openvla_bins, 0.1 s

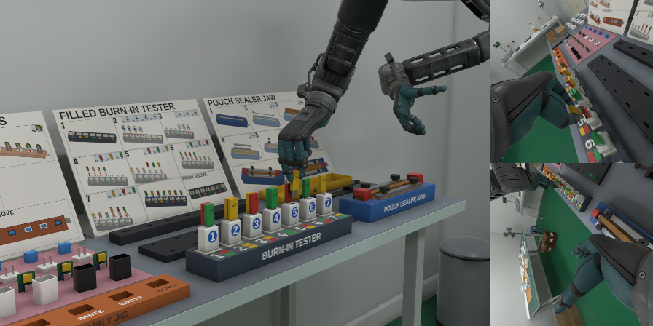R 453 -139 1482, 58 13 -80, -58 75 -30, 96, tips 15 -12 123, 21 106 124, 4 106 125, -13 107 122. L 101 22 1225, 1 98 19, 70 -14 70, 4, tips 15 -33 124, 16 -61 125, 6 -44 63, -10 -42 56. Base. Camera 391, 0 -98 -18

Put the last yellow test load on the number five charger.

128 128 128 128 128 128 255 128 128 128 128 128 128 128 128 128 128 128 128 128 129 128 128 128 128 0 128 128 128 128 128 128 128 128 128 128 128 128 128 128 128
